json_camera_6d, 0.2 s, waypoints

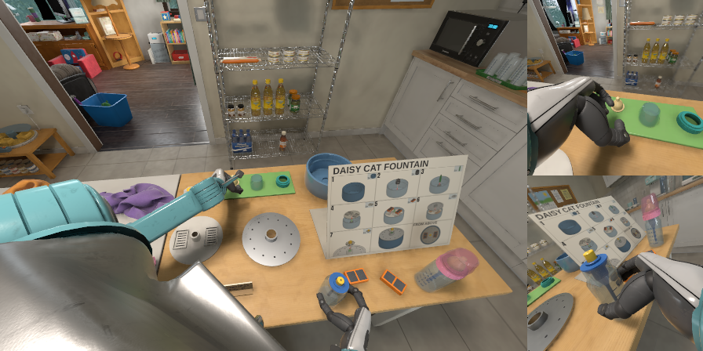R 180 302 528, -35 -28 90, 92 -28 27, 53, tips 16 11 124, 21 79 125, 5 79 125. L -98 31 728, 50 28 82, 61 56 -56, 19, tips 17 -23 106, 17 -71 107, 6 -43 74. Base. Head 40 45. Camera 643, 0 -71 -71
{"right": {"position": [0.180, 0.302, 0.528], "rotation": [-0.171, -0.920, -0.353, 0.922, -0.275, 0.273], "gripper": 0.053, "thumb": [0.016, 0.011, 0.124], "index": [0.021, 0.079, 0.125], "middle": [0.005, 0.079, 0.125]}, "left": {"position": [-0.098, 0.031, 0.728], "rotation": [0.616, -0.780, -0.110, 0.607, 0.559, -0.564], "gripper": 0.019, "thumb": [0.017, -0.023, 0.106], "index": [0.017, -0.071, 0.107], "middle": [0.006, -0.043, 0.074]}, "base": [0.000, 0.000, 0.000], "head": [0.701, 0.788]}

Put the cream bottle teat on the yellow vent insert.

{"right": {"position": [0.180, 0.302, 0.528], "rotation": [-0.166, -0.925, -0.341, 0.924, -0.267, 0.273], "gripper": 0.038, "thumb": [0.016, 0.020, 0.123], "index": [0.021, 0.075, 0.125], "middle": [0.004, 0.076, 0.125]}, "left": {"position": [-0.146, -0.001, 0.786], "rotation": [0.544, -0.838, -0.051, 0.718, 0.496, -0.489], "gripper": 0.019, "thumb": [0.017, -0.023, 0.106], "index": [0.017, -0.071, 0.108], "middle": [0.006, -0.043, 0.074]}, "base": [0.000, 0.000, 0.000], "head": [0.700, 0.788]}
